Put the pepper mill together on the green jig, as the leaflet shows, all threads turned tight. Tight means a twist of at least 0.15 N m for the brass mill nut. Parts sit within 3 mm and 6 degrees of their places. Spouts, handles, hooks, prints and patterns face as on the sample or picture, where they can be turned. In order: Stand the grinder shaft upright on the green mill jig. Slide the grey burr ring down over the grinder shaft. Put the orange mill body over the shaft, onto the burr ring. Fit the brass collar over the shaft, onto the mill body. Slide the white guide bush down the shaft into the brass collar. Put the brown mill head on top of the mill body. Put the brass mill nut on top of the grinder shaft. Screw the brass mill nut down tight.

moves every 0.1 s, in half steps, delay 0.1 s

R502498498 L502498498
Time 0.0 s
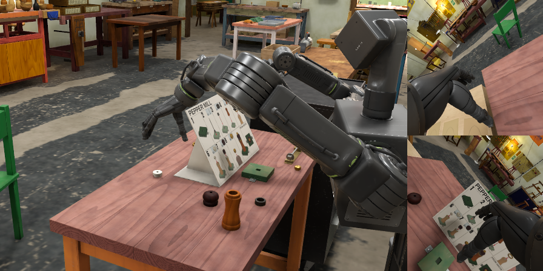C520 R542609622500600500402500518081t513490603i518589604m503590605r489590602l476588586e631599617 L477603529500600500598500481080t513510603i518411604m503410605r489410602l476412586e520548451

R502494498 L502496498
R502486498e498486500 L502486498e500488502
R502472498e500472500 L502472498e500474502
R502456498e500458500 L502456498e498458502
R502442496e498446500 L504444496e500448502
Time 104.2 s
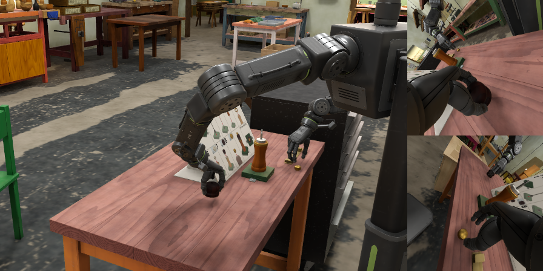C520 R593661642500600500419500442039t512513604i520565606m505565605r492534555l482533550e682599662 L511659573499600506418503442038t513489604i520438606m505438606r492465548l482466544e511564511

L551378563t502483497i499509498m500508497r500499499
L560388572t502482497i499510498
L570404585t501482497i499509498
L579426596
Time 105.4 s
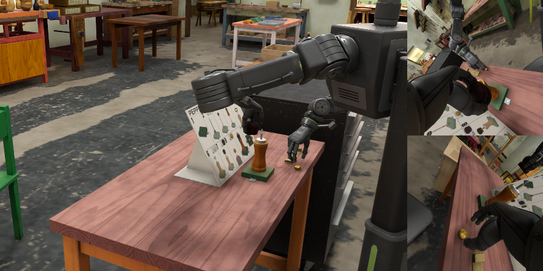C520 R594661642500600500419500442039t512513604i520565606m505565605r492534555l482533550e682599662 L547622618499600505418502443038t513489604i520438605m505438605r492464547l482465543e506575536

L553508563
L534510539
L518508518
Lt500486498i499508499m500507498
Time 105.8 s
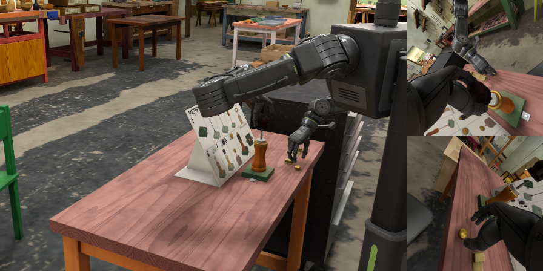C520 R594661642500600500419500442039t512513604i520565606m505565605r492534555l482533550e682599662 L555623628499600505418502442038t513489604i520438605m505438605r492464547l482465543e508580546

Lt499488499i499507499m500506498
hold
Lt500488499
hold
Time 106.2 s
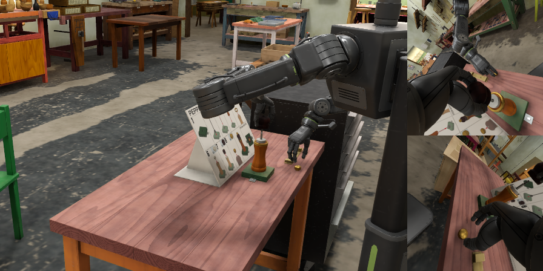C520 R594661642500600500419500442039t512513604i520565606m505565605r492534555l482533550e682599662 L555623628499600505418502442038t512489604i520438605m505438605r492464547l482465543e508580546

L502504498
L500508498
L500512498500500498500
L500512498
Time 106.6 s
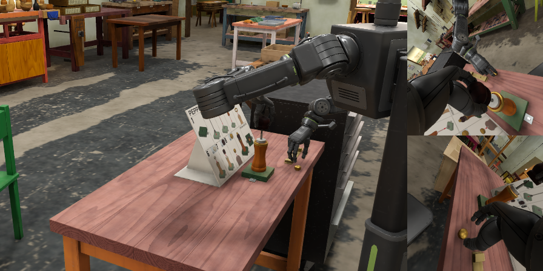C520 R594661642500600500419500442039t512513604i520565606m505565605r492534555l482533550e682599662 L555624628499600505418502443038t512489604i520438605m505438605r492464547l482465543e508581546

L502514498
L502514498
L502514498
L502512498
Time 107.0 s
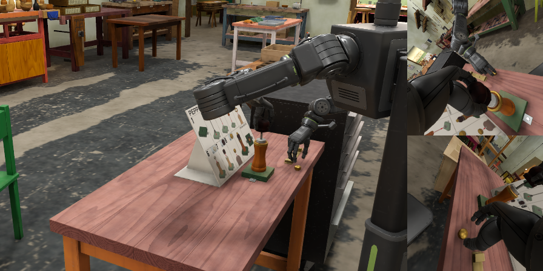C520 R594661642500600500419500442039t512513604i520565606m505565605r492534555l482533550e682599662 L555626628500600505418503442038t512489604i520438605m505438605r492464547l482465543e508582546

L502512498
L502514498t502487499
L502514500
L502514500
